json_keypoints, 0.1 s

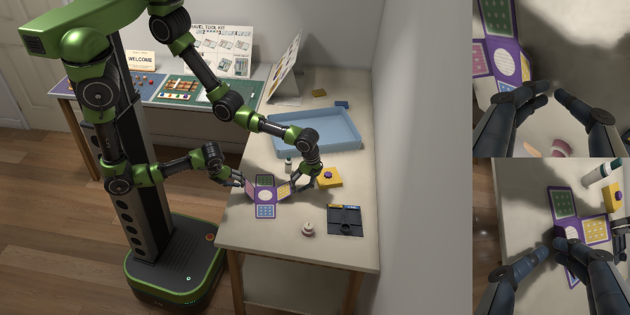R 397 34 862, 53 39 -75, 78 11 61, 6, tips 0 -12 146, 12 11 146, -12 11 146. L 629 96 846, -34 -25 -91, 87 29 -41, 6, tips 0 13 146, 12 -10 146, -12 -11 147. Base. Camera 843 -976 1999, -30 68 -67, 93 36 -6
{"right": {"points": [332.6, -12.6, 952.2, 386.5, 32.9, 854.3, 406.9, 35.7, 870.3], "thumb": [0.0, -12.2, 146.0], "index": [11.5, 11.0, 146.1], "middle": [-11.5, 10.8, 146.4]}, "left": {"points": [670.3, 126.0, 954.8, 640.7, 99.9, 840.7, 618.0, 92.4, 851.3], "thumb": [0.0, 12.6, 145.6], "index": [11.5, -10.1, 146.4], "middle": [-11.5, -11.0, 146.7]}, "base": [0.0, 0.0, 0.000]}

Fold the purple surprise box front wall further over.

{"right": {"points": [353.0, -3.9, 955.9, 414.8, 43.0, 863.4, 434.1, 45.1, 881.1], "thumb": [0.0, -12.1, 146.0], "index": [11.5, 10.4, 146.1], "middle": [-11.5, 11.5, 147.0]}, "left": {"points": [670.2, 126.0, 954.7, 641.0, 100.0, 840.4, 617.7, 92.2, 851.4], "thumb": [0.0, 13.2, 145.7], "index": [11.5, -11.3, 146.8], "middle": [-11.5, -11.3, 146.8]}, "base": [0.0, -0.1, 0.000]}
